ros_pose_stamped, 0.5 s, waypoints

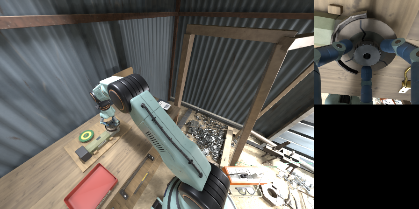R 594 44 114, 0 0 -100, -19 -98 0, 46, tips 0 -31 146, 27 16 146, -27 15 146. Base. Camera 31 151 720, 52 -52 -67, -71 -71 0
pose: {position: {x: 0.5942, y: 0.0442, z: 0.1143}, orientation: {x: 0.995, y: -0.096, z: -0.002, w: 0.000}}
gripper: {position: 0.0461}
thumb: {thumb_x: 0.0000, thumb_y: -0.0313, thumb_z: 0.1462}
index: {index_x: 0.0270, index_y: 0.0156, index_z: 0.1465}
middle: {middle_x: -0.0267, middle_y: 0.0151, middle_z: 0.1462}
base: {forward: 0.0000, left: 0.0000, turn_left: 0.000}

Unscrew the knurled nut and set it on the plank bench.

pose: {position: {x: 0.5944, y: 0.0435, z: 0.1139}, orientation: {x: 0.939, y: -0.343, z: -0.002, w: 0.000}}
gripper: {position: 0.0463}
thumb: {thumb_x: 0.0000, thumb_y: -0.0314, thumb_z: 0.1462}
index: {index_x: 0.0266, index_y: 0.0151, index_z: 0.1464}
middle: {middle_x: -0.0268, middle_y: 0.0152, middle_z: 0.1461}
base: {forward: -0.0001, left: 0.0003, turn_left: 0.000}
